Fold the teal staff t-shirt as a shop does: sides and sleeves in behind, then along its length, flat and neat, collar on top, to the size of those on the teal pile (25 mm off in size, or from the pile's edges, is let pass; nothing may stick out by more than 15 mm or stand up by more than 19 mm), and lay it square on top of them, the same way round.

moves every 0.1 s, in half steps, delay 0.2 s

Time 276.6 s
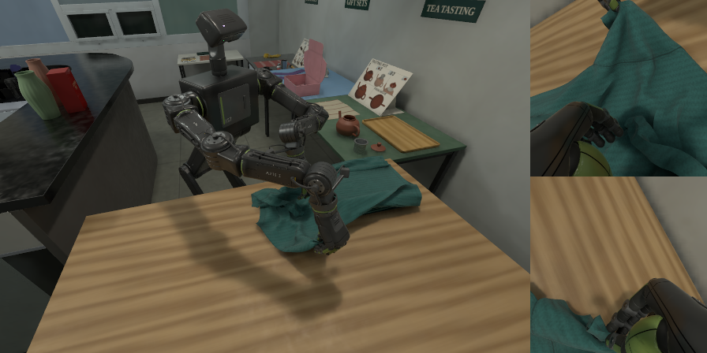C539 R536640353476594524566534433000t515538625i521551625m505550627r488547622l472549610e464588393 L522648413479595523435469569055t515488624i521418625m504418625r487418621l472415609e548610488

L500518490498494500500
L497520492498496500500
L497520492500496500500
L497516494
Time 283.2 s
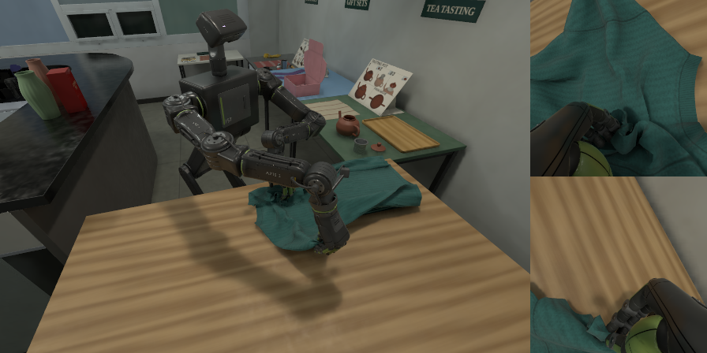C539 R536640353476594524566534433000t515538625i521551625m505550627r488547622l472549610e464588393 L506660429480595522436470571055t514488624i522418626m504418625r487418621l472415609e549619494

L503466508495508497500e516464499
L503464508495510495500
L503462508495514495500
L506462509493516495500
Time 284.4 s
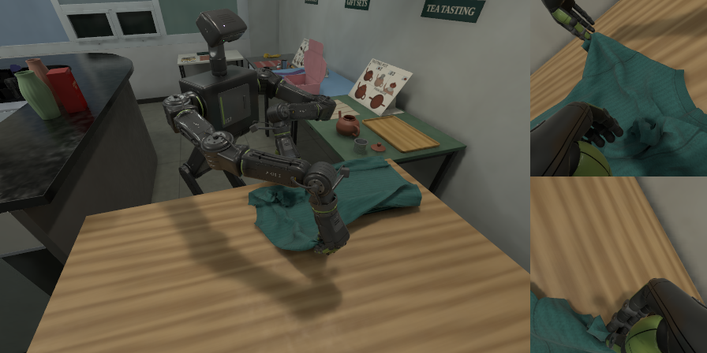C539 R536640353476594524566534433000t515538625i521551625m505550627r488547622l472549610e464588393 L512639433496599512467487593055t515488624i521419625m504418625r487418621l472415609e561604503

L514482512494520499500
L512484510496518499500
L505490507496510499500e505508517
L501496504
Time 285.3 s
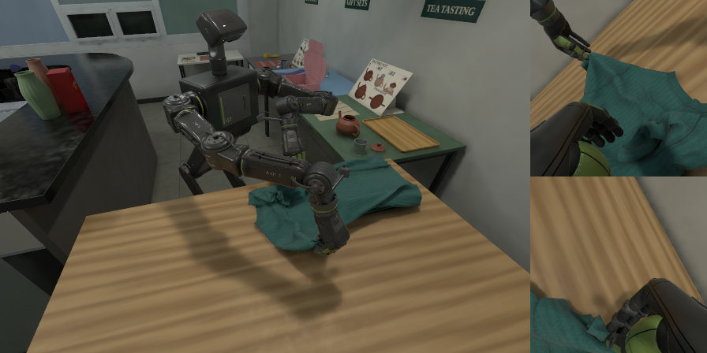C539 R536640353476594524566534433000t515538625i521551625m505550627r488547622l472549610e464588393 L516635436499600507483493598055t515488624i521419625m504418625r487418621l472415609e564604511

R502500514493516493500e473502485 L504492511498504500500
R502500514490520492500e477500484 L506490513498504500500
R502502514490522492500e479500487 L509488515
R505504515488522492500 L507488515498504498500
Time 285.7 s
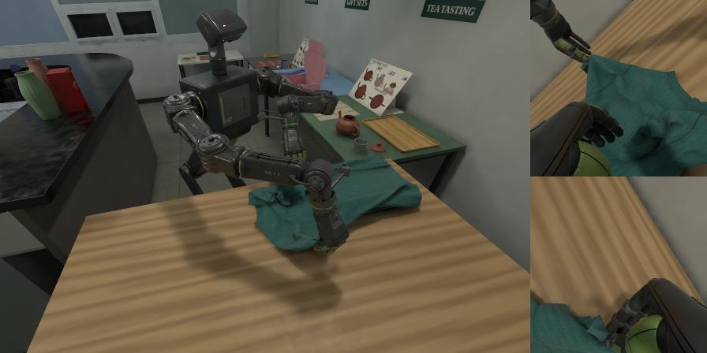C539 R537640355482596522560528425000t515538625i521551625m505550627r488547622l472549610e458588389 L517634437499600506485494599055t515488624i521419625m504418625r487418621l472415609e565603514

R506504513486522490500 L509486517498506498500
R504506513486524490500 L509486517498506500500
R504508511484524493500 L509486519498504500500
R506510509482524493500 L509486519498504500500
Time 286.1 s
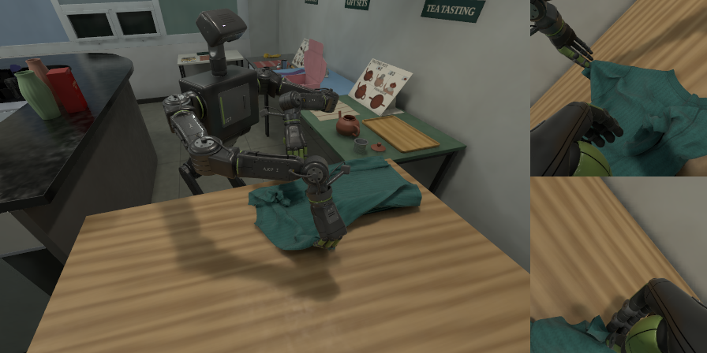C539 R539642357492599515548517414000t515538625i521551625m505550627r488547622l472549610e455589387 L519631440500600505488495599055t515488624i521419625m504418625r487418621l472415609e567602518

R505512507481524493500 L513486518498506500500
R505514507481524493500 L513486518500506500500
R505518507481524495500 L511486518500506500500
R507520505479524496500 L511484518498506498500
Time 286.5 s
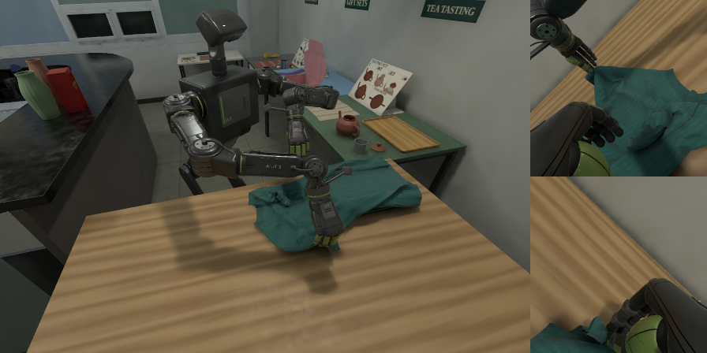C539 R541645358499600502532502405000t515538625i521551625m505550627r488547622l472549610e456591388 L522629444499600503492497600055t515488624i521419625m504418625r487418621l472415609e568601524

R504520501479522496500 L513486518498506498500
R504520501479522496500 L513486518500506500500
R502520500479520498500 L513486516500506500500
R500518498480516500500 L513486516498506500500
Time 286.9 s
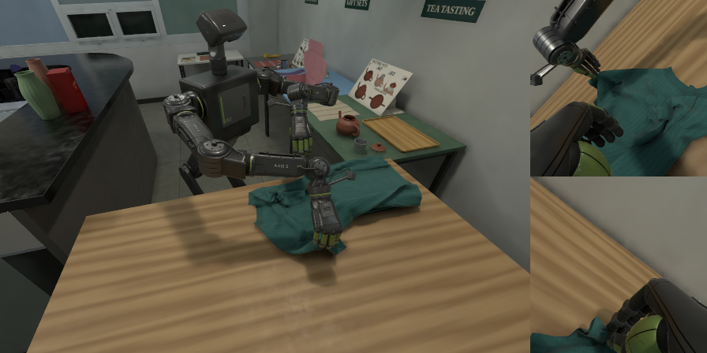C539 R542650358502599486515486402000t514538624i521551625m505550627r488547622l472549610e462594392 L525626448500600502497498600055t515488624i521419625m504418625r487418621l472415609e569599530

R499518494482514499500 L511488518498506500500
R500518490484514499500 L511490518498506500500
R500518488486512500500 L511490518500506500500
R500518486486510500500 L509490517498508500500
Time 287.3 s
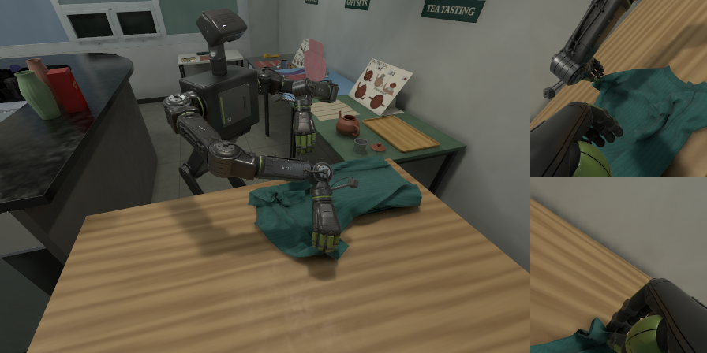C539 R543654356501596472502472404000t514538624i521551625m505550627r488547622l472549610e467598397 L529623451500600501501499600055t515488624i521419625m504418625r487418621l472415609e570598536

R500516486486508500500 L509490515498506500500
R500514488488508500500 L509492515500504500500
R498514490490506500500 L508492513500504500500
R498512490490504500500 L508492511500504500500
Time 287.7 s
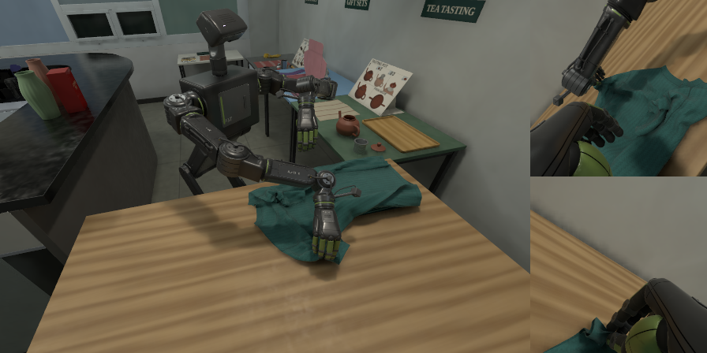C539 R544658353498593462495462408000t514539624i521551625m505550627r488547622l472549610e472602403 L531621455500600500506500600055t515488624i521419625m504418625r487418621l472415609e570598541

R498510490492504501500 L508492509
R497508492492502501500 L507492507500502500500
R497502494
R498500498498500498500
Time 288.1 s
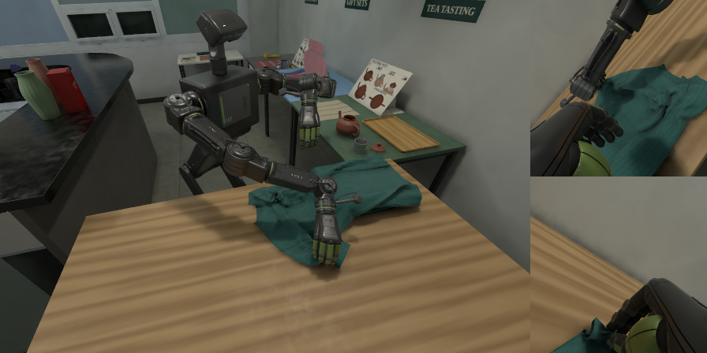C539 R544661350496590456492456411000t514539624i521551625m505550627r488547622l472549610e475605407 L534620457500600500509500600055t515488624i521419625m504418625r487418621l472415609e570597545

L496498501
hold
hold
hold
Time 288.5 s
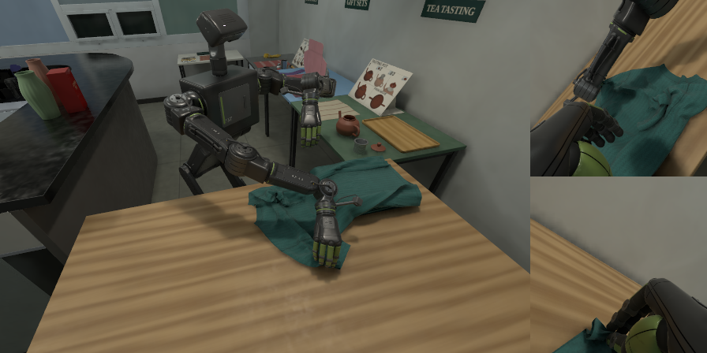C539 R544662350496589454492454411000t514539624i521551625m505550627r488547622l472549610e475606407 L534620457500600500509500600055t515488624i521419625m504418625r487418621l472415609e570597545

L496498499
hold
L496498499
L496498499
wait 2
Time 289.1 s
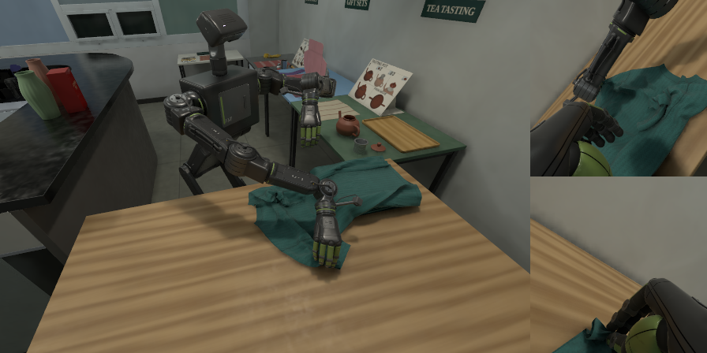C539 R544662350496589454492454411000t514539624i521551625m505550627r488547622l472549610e475606407 L534620457500600500509500600055t515488624i521419625m504418625r487418621l472415609e570597545

Rt505531485i499485493m500490494r500502500l500502500
Rt502513494i500500498m499503498r499508501l498509501
Rt501489500i500515501m500516500r499524501l498521501
Rt501477500i501524500m501524499r499527500l501527500
Rt501473501i500522499m501521499r501520500l502520499
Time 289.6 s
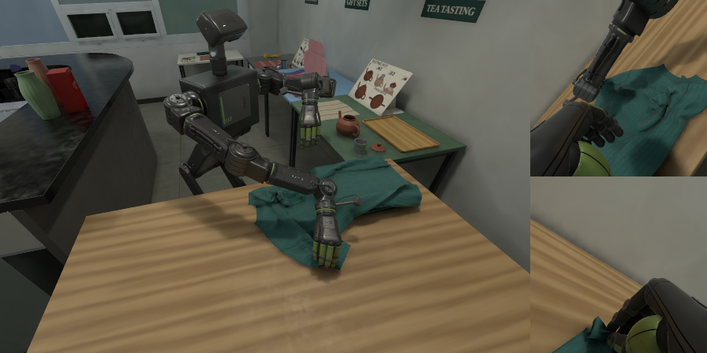C539 R544662350496589454492454411000t514540623i520554626m503553626r487553622l471554610e475606407 L534620457500600500509500600055t515488624i521419625m504418625r487418621l472415609e570597545

Rt500485500i500513499r501509499
Rt500496500i500504500l501504499
hold
Ri500499500
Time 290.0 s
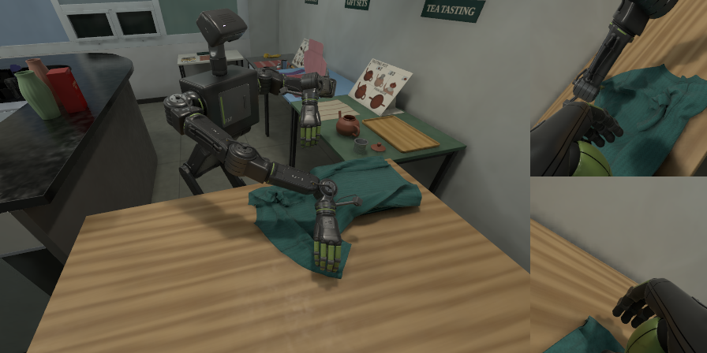C539 R544662350496589454492454411046t515516624i521577625m504576625r487577622l472578610e475606407 L534620457500600500509500600055t515488624i521419625m504418625r487418621l472415609e570597545

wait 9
R496492501502500500500
R494484501504500499500
R494474501506498499500e491476481
R494468503508496499500
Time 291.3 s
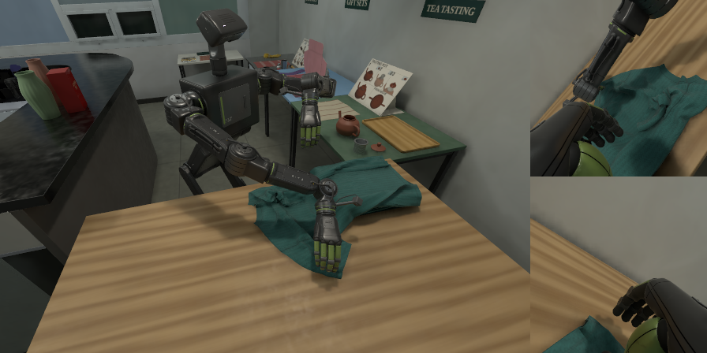C539 R544661350496589455492455411045t515517624i521577625m504577625r487577622l473580609e475605406 L534620457500600500509500600055t515488624i521419625m504418625r487418621l472415609e570597545

R492466503508494501500
R489466506510492500500
R487464508512492498500
R487462508512490498500
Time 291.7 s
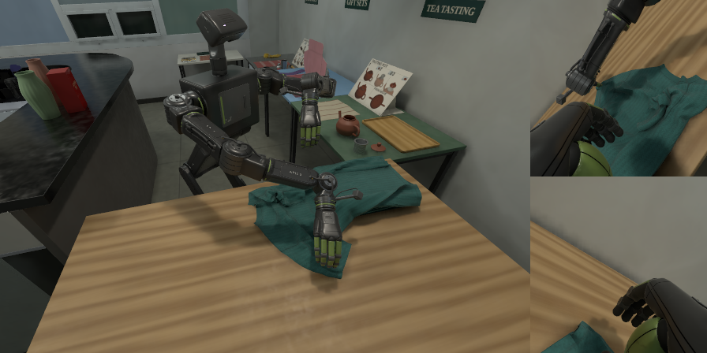C539 R543655351498592460496460408045t515517624i521577625m504577625r487577622l473580609e470598399 L534620457500600500509500600055t515488624i521419625m504418625r487418621l472415609e570597545

R486464511512488500500
R484466513512486500500
R484470513512486500500
R482472513513486502500
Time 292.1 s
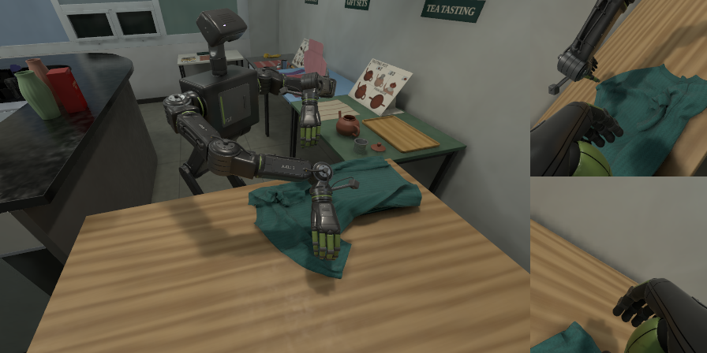C539 R541647353501595469503469405045t515517624i521577625m504577625r487577622l473580609e462593392 L534620457500600500509500600055t515488624i521419625m504418625r487418621l472415609e570597545

R484476513511486502500e470478481
R486480513510488500500e475482484
R488486510508490501500e484490489
hold
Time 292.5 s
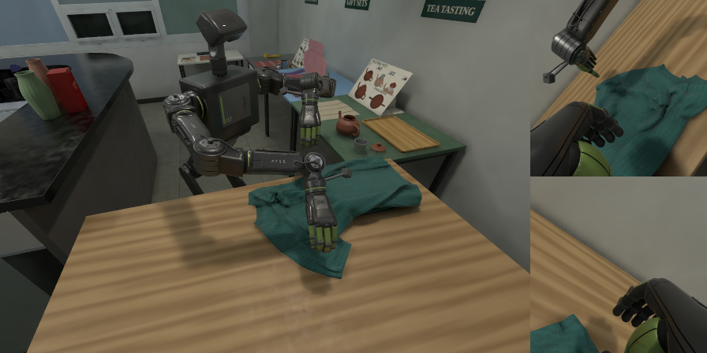C539 R537642356503597477514477404045t515517624i521577625m504577625r487577622l473580609e455589387 L534620457500600500509500600055t515488624i521419625m504418625r487418621l472415609e570597545

hold
hold
hold
hold
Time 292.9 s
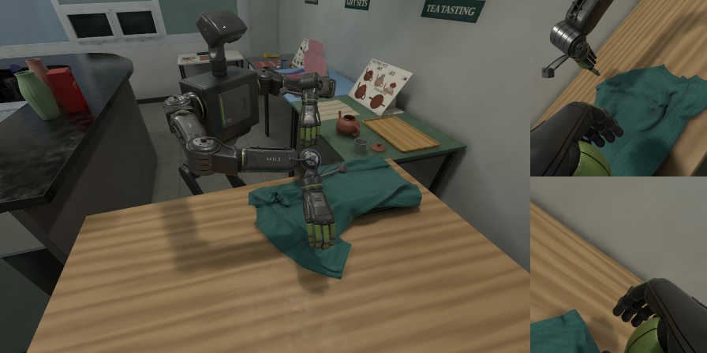C539 R536641357503598480517479404045t515517624i521577625m504577625r487577622l473580609e454588387 L534620457500600500509500600055t515488624i521419625m504418625r487418621l472415609e570598544

R491494504500494500500t500505500i500496500m500496500r500495500l500496500 L495500497r500502500l500503500
R485488509500488500500l500495500 L495502493500498500500t501494500i500503500m500501500
R483484509500486500500i500496500m500496500 L494504489500496500500t501499500i500501500m500501500e500496488
R482484511500484500500t500506499i500497500m500499500r500499500l500498500 L494504487t501493500i500504500m500502500r500501500
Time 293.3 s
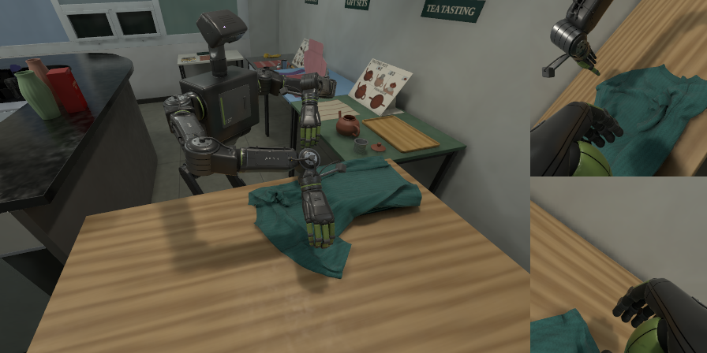C539 R535640358504598480521479404039t515520624i521574625m504574625r487573622l473576609e451587385 L533620456499600500508500600053t515487624i521419625m504419625r487419621l472418609e570598543

R480484512500480500500t500499500i500501500 L494504487500496498500t500501500i500501500
R478484514500478500500t500506499i500497500m500498500 L494508487t500501500
R476482514500478500500t500498500i501500500m500499500 L493506485500496500500i500499500
R475484517500478500500 L491508483500494500500
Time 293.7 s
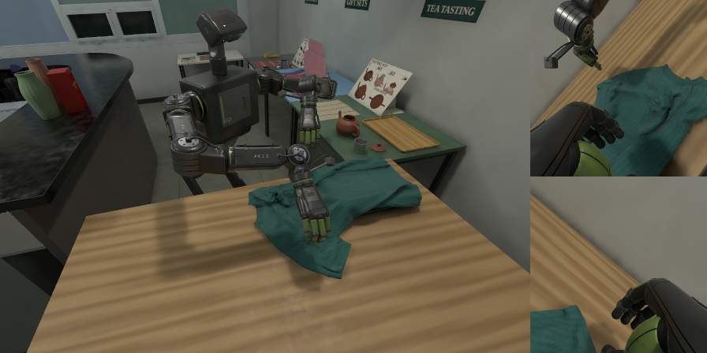C539 R531637361507598480535479409034t515523624i521572625m504573625r487572622l473575609e443585382 L532622453500600500506500600049t515485624i521422625m504420625r487420621l472418609e570598540

R475484517500476500500t500497501i500501500 L491508483500494500500
R475484517500476500500 L493508483500496500500
R473486519502474500500 L493508483500496500500
R471488519502474500500 L493510481500494500500
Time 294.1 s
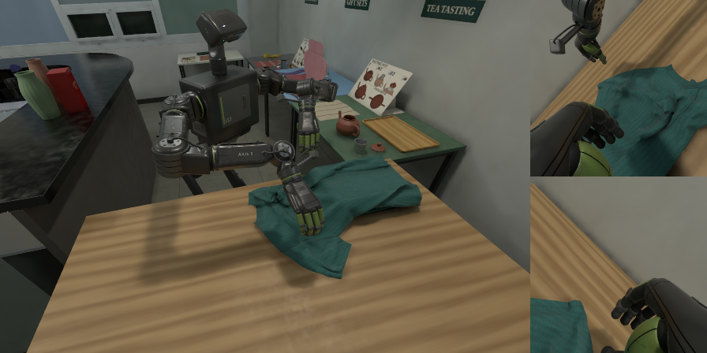C539 R526634364510598482550479416035t515522624i521572625m504572625r487572622l473575609e433584379 L531624449500600500502500600050t515486624i521421625m504420625r487420621l472418609e570599535

R471490519500474500500 L493512481500494500500
R471494521500472498500e451492497 L493510481500494498500
R470496524500472498500 L493510481
R468498524502472500500 L493510481498496500500
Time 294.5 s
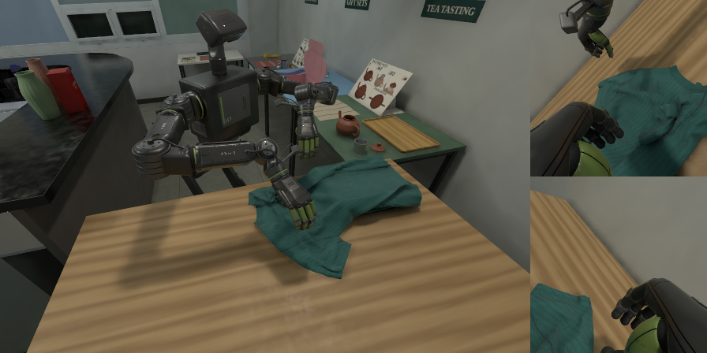C539 R520632369514598484567479428035t515522625i521572625m504572625r487572622l473575609e421583378 L530627444500600500497500600050t515486624i521421625m504420625r487420621l472418609e569601530

R467498522502472498500 L494512479498494500500
R467498522502472498500 L494512479500494500500
R466498524502472498500 L495512481500494500500
R468498524503474495500 L495512481
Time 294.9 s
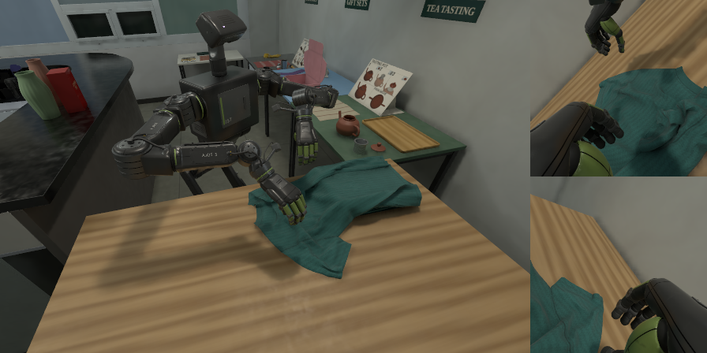C539 R513632374518598489580479444035t515522625i521572625m504572625r487572622l473575609e409583378 L528630439500600500494500600050t515486624i521421625m504420625r487420621l472418609e568603525

R468498524503474495500 L493512483500496500500
R470498526504472497500 L495512483500494500500
R472498523504472497500 L495514485
R474498523504474497500 L496514487498496500500
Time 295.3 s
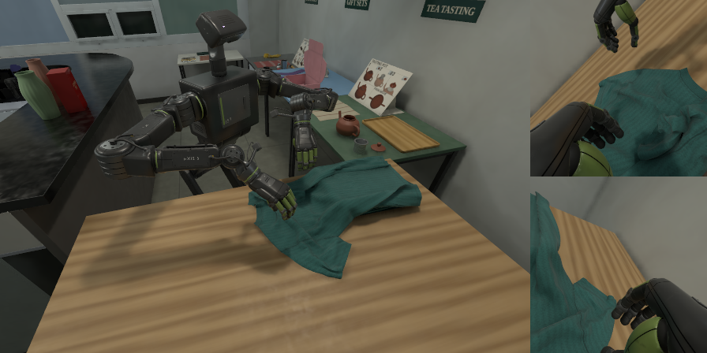C539 R506632379523597495589477462035t515522625i521572625m504572625r487572622l473575609e398584380 L527633435500600501490499599050t515486624i521421625m504420625r487420621l472418609e567604521

R478500524504476497500 L496514489498496500500
R480500524502476498500e475496509 L498516490500496500500
R482504524502474498500e479494508 L498516490500496500500
R483508521502476498500 L498514490
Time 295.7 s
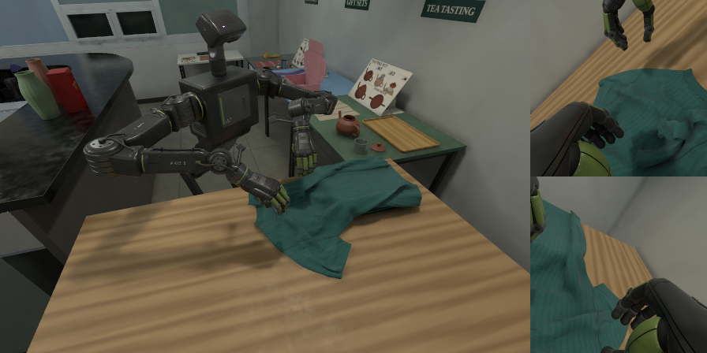C539 R501633384525597502595476479035t515522625i521572625m504572625r487572622l473575609e390584382 L526637432500600500487499599050t515486624i521421625m504420625r487420621l472418609e565607518

R485512519502478498500 L497516492500498500500
R487512521502478498500 L497514492500496498500
R489514520502480498500 L497514494
R489514516502482498500 L499512496498498500500
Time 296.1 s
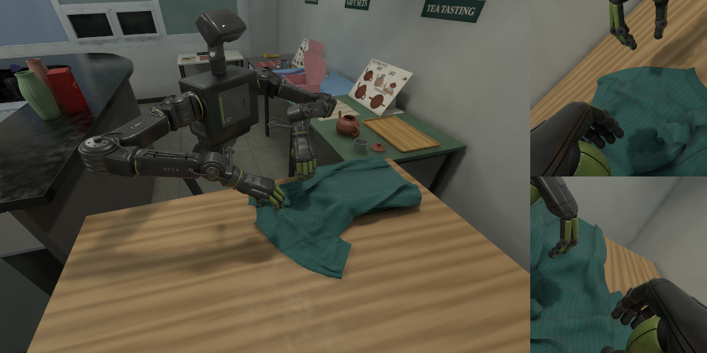C539 R498635388526596508596474496035t515522625i521572625m504572625r487572622l473575609e387584383 L526640429500600500485500599050t515486624i521421625m504420625r487420621l472418609e564608516

R491512516502484500500 L499510496
R495508515502486500500 L500510498500498500500
R498504511 L500506500
R499502504500496500500
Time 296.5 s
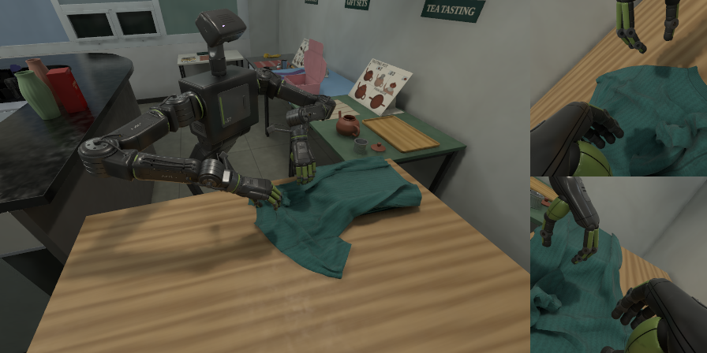C539 R496638391526596513596473507035t515522625i521572625m504572625r487572622l473575609e386586384 L526643428500600500483500599050t515486624i521421625m504420625r487420621l472418609e563610515

R498498502
hold
hold
hold
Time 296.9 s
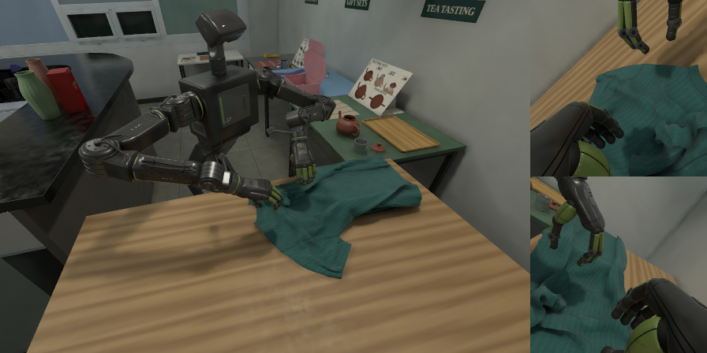C539 R496639392526596514596473509035t515522625i521572625m504572625r487572622l473575609e386586384 L526644428500600500483500599050t515486624i521421625m504420625r487420621l472418609e563610515

R503496504 L501496504
hold
R503496504 L503498504
hold
hold
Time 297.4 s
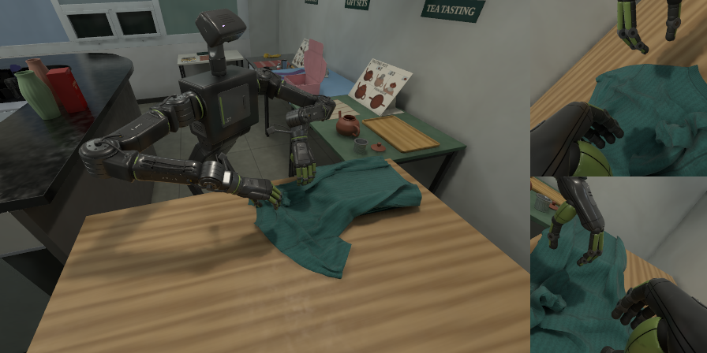C539 R496638392526596514596473509035t515522625i521572625m504572625r487572622l473575609e387586384 L526643428500600500483500599050t515486624i521421625m504420625r487420621l472418609e563610515

hold
L498506500500498500500
L496518499
L493526497500496500500
L495530495
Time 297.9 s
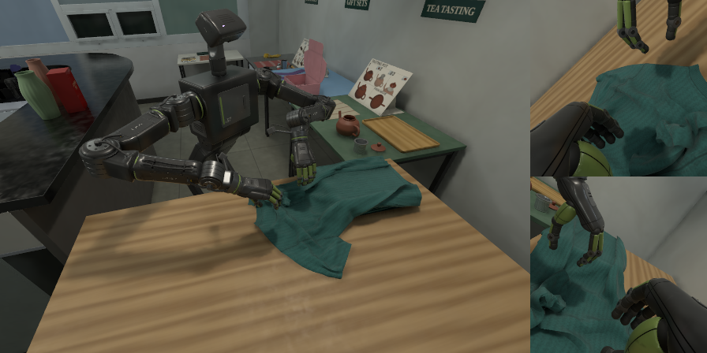C539 R496638392526596514596473509035t515522625i521572625m504572625r487572622l473575609e387586384 L526645428500600500482500598050t515486624i521421625m504420625r487420621l472418609e563611515

L495534495498498500500
L496536499498498500500
L498536500500498500500
L498538500e494512501
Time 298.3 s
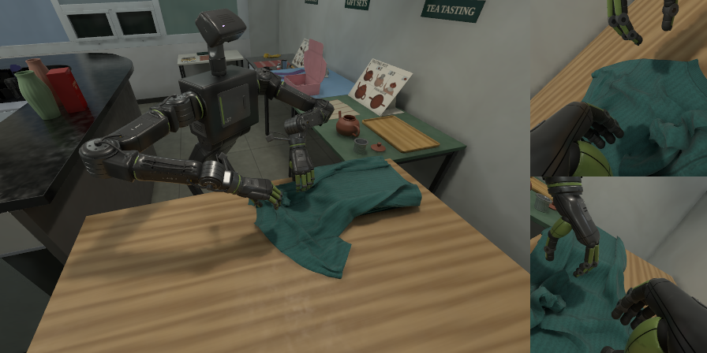C539 R496638392526596514596473509035t515522625i521572625m504572625r487572622l473575609e387586384 L525652426500600500480500598050t515486624i521421625m504420625r487420621l472418609e561616515

L498536500
L500534500
L500530502
L500524502
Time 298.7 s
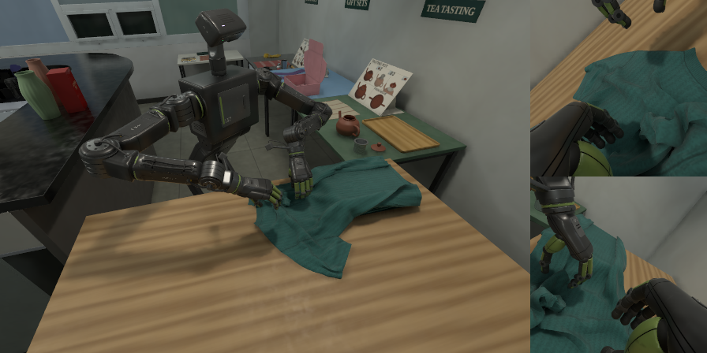C539 R496638392526596514596473509035t515522625i521572625m504572625r487572622l473575609e387586384 L524661426500600500480500598050t515486624i521421625m504420625r487420621l472418609e560619515

L501512504
hold
hold
L498498502
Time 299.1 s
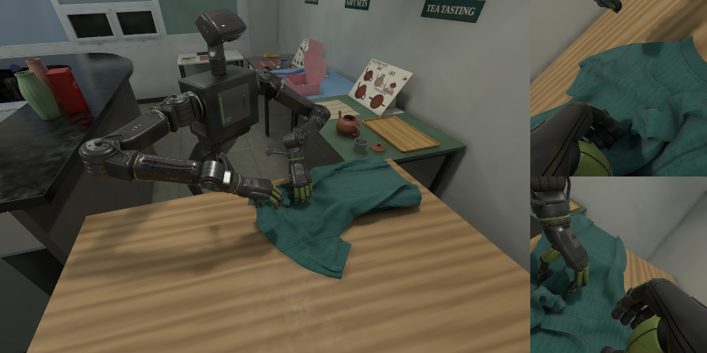C539 R496638392526596514596473509035t515522625i521572625m504572625r487572622l473575609e387586384 L524665426500600500480500598050t515486624i521421625m504420625r487420621l472418609e559621516

Lt500495500i500505500m500505500r500505500l500506500
hold
Lt500495500i500505500m500505500r500505500l500505500
Lt500496500i500504500m500505500r500505500l500505500
Lt500496500i500504500m500505500r500505500l500505500
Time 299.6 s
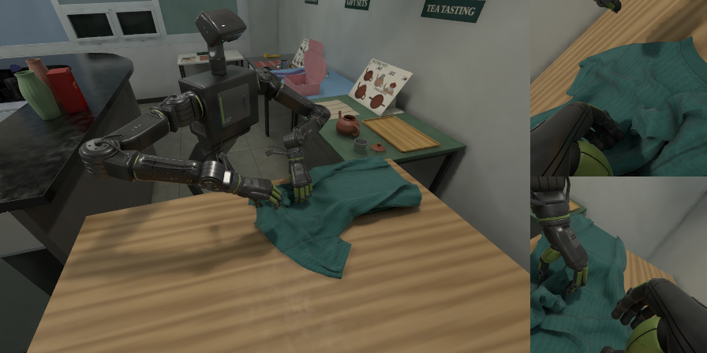C539 R496638392526596514596473509035t515522625i521572625m504572625r487572622l473575609e387586384 L524665426500600500480500598041t515482624i521426625m504425625r488425621l472424609e559621516

Lt500496500i500504500m500505500r500505500l500505500
Lt500495500i500504500m500505500r500505500l500505500
Lt500495500i500504500m500505500r500505500l500505500
Lt500495500i500504500m500505500r500505500l500505500
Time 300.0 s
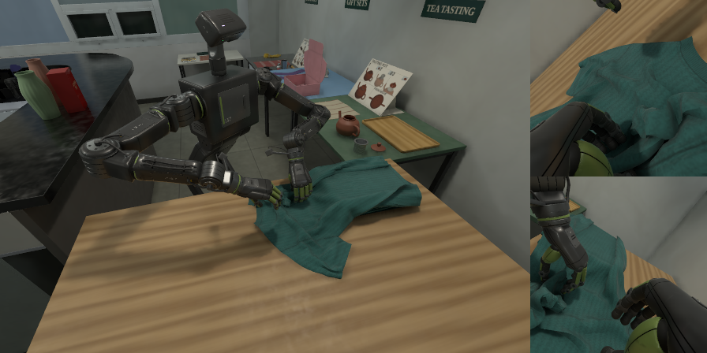C539 R496638392526596514596473509035t515522625i521572625m504572625r487572622l473575609e387586384 L524665426500600500480500598031t515477625i521431625m504432625r488431621l472430609e559621516

Lt500495500i500504500m500505500r500505500l500505500
L500498502t500495500i500504500m500505500r500505500l500505500
Lt500494500i500504500m500505500r500505500l500505500
Lt500494500i500505500m500505500r500505500l500505500
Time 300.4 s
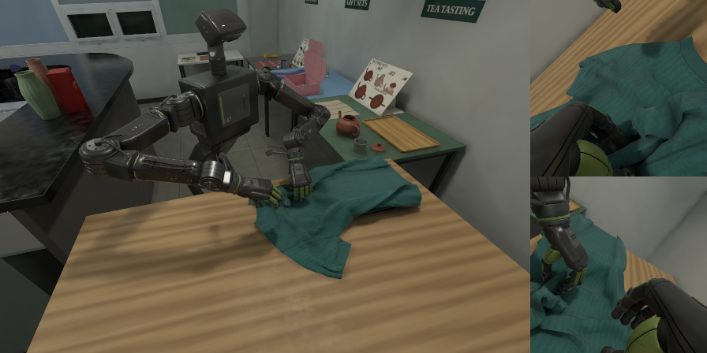C539 R496638392526596514596473509035t515522625i521572625m504572625r487572622l473575609e387586384 L524665426500600500480500598020t515472625i521436625m504438625r488438622l472437609e559621516

Lt500494500i500505500m500505500r500505500l501505500
Lt500494500i500505500m500506500r500505500l501505500
Lt500494500i500505500m500506500r500505500l500505500
Lt500493500i500505500m500506500r500505500l500505500
